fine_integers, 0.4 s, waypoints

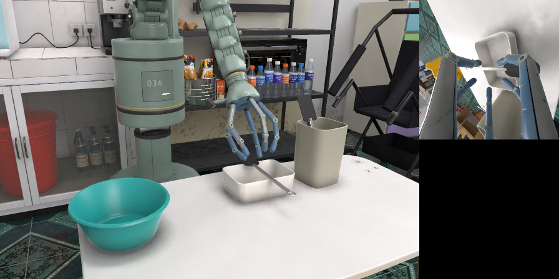R 714 113 640, 60 1 -80, -26 95 -19, 66, tips 0 -39 191, 37 -12 191, 23 32 191, -23 32 191, -37 -12 191. Camera 1454 -336 972, -87 37 -33, 39 92 1
71381,11295,63968,-4068,24676,-1250,6646,0,-3907,19134,3735,-1214,19131,2333,3211,19127,-2323,3198,19124,-3726,-1211,19140

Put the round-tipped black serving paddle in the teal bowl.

71986,11228,63719,-4210,24923,-1149,6633,0,-3986,19111,3738,-1180,19128,2351,3248,19131,-2330,3169,19120,-3757,-1246,19148
